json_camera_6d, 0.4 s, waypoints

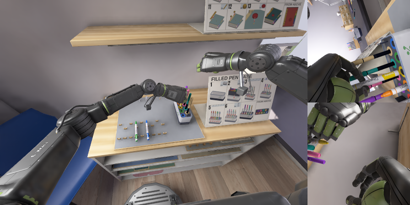R 239 -160 530, 10 -17 98, -99 -9 8, 8, tips 20 27 125, 21 61 126, 5 39 109, -9 34 64, -20 35 59. L 161 -39 603, 58 -17 80, -76 -46 45, 0, tips 23 -40 123, 22 -62 125, 5 -37 69, -9 -34 64, -20 -36 59. Base. Camera 585, 0 -70 -72
{"right": {"position": [0.239, -0.160, 0.530], "rotation": [-0.075, 0.981, 0.178, -0.992, -0.091, 0.083], "gripper": 0.008, "thumb": [0.020, 0.027, 0.125], "index": [0.021, 0.061, 0.126], "middle": [0.005, 0.039, 0.109], "ring": [-0.009, 0.034, 0.064], "little": [-0.020, 0.035, 0.059]}, "left": {"position": [0.161, -0.039, 0.603], "rotation": [-0.291, 0.870, 0.397, -0.765, -0.461, 0.450], "gripper": 0.000, "thumb": [0.023, -0.040, 0.123], "index": [0.022, -0.062, 0.125], "middle": [0.005, -0.037, 0.069], "ring": [-0.009, -0.034, 0.064], "little": [-0.020, -0.036, 0.059]}, "base": [0.000, 0.000, 0.000]}

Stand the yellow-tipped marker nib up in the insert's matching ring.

{"right": {"position": [0.240, -0.160, 0.530], "rotation": [-0.073, 0.981, 0.180, -0.993, -0.089, 0.083], "gripper": 0.008, "thumb": [0.020, 0.027, 0.124], "index": [0.021, 0.060, 0.125], "middle": [0.005, 0.039, 0.109], "ring": [-0.009, 0.035, 0.064], "little": [-0.019, 0.034, 0.060]}, "left": {"position": [0.161, -0.033, 0.610], "rotation": [-0.291, 0.871, 0.396, -0.765, -0.461, 0.450], "gripper": 0.000, "thumb": [0.024, -0.051, 0.119], "index": [0.022, -0.053, 0.123], "middle": [0.005, -0.037, 0.069], "ring": [-0.009, -0.033, 0.065], "little": [-0.019, -0.035, 0.059]}, "base": [0.000, 0.000, 0.000]}
